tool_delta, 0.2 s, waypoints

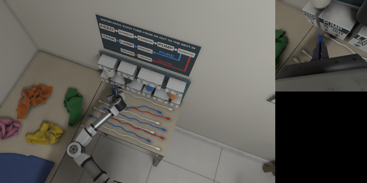R -177 1428 623, -27 70 66, 92 -1 38, 4. Base. Camera 1535, -1 91 40, 100 1 0

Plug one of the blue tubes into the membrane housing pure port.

R500525450492500509496 B500500500
